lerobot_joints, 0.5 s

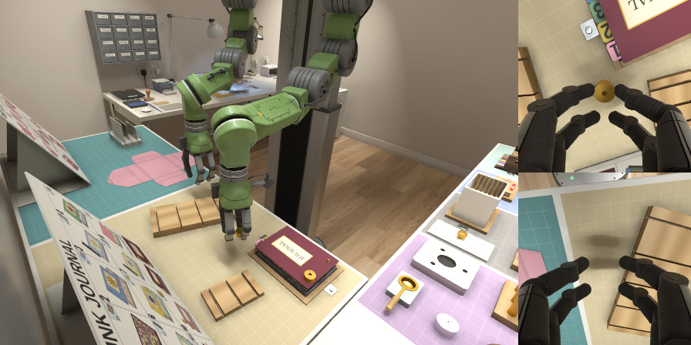R joints -26 -18 73 36 36 -111 -15, 454 -15 74, 0 0 -100, 22 98 0, 34, tips 18 -25 147, 18 25 147, -18 25 146, -18 -25 147. L joints 4 4 52 34 35 -111 -92, 559 230 65, 0 1 -100, 57 82 0, 21, tips 18 18 147, 18 -19 147, -18 -13 145, -18 13 145. Torso joints 794. Base. Camera 937 582 518, -69 -53 -49, -63 78 5
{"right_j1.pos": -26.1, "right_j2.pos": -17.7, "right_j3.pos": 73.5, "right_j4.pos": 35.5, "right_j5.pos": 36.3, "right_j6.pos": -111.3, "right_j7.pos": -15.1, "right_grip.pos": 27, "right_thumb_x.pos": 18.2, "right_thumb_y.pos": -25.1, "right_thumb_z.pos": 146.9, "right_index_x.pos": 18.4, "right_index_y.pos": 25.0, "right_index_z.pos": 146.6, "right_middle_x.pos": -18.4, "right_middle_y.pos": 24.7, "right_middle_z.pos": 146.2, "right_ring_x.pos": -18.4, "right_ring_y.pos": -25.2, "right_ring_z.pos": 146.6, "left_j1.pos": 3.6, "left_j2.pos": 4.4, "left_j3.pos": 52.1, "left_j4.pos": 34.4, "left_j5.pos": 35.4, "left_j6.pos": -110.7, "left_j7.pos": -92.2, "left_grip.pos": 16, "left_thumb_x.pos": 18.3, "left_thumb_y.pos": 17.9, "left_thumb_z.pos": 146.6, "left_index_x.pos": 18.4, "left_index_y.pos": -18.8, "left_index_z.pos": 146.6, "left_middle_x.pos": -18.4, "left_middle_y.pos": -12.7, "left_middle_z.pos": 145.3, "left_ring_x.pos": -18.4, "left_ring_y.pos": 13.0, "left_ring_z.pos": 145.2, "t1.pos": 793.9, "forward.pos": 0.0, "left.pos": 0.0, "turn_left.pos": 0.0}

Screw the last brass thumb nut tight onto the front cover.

{"right_j1.pos": -26.1, "right_j2.pos": -17.6, "right_j3.pos": 73.4, "right_j4.pos": 35.5, "right_j5.pos": 36.2, "right_j6.pos": -111.3, "right_j7.pos": -15.1, "right_grip.pos": 27, "right_thumb_x.pos": 18.2, "right_thumb_y.pos": -25.8, "right_thumb_z.pos": 146.8, "right_index_x.pos": 18.4, "right_index_y.pos": 24.9, "right_index_z.pos": 145.9, "right_middle_x.pos": -18.4, "right_middle_y.pos": 24.8, "right_middle_z.pos": 146.2, "right_ring_x.pos": -18.4, "right_ring_y.pos": -24.5, "right_ring_z.pos": 146.5, "left_j1.pos": 7.2, "left_j2.pos": -2.3, "left_j3.pos": 61.8, "left_j4.pos": 31.4, "left_j5.pos": 36.2, "left_j6.pos": -111.6, "left_j7.pos": -49.7, "left_grip.pos": 3, "left_thumb_x.pos": 18.3, "left_thumb_y.pos": 9.1, "left_thumb_z.pos": 143.5, "left_index_x.pos": 18.4, "left_index_y.pos": -6.0, "left_index_z.pos": 142.5, "left_middle_x.pos": -18.4, "left_middle_y.pos": -5.0, "left_middle_z.pos": 142.3, "left_ring_x.pos": -18.4, "left_ring_y.pos": 5.4, "left_ring_z.pos": 142.3, "t1.pos": 793.9, "forward.pos": 0.0, "left.pos": -0.2, "turn_left.pos": 0.0}
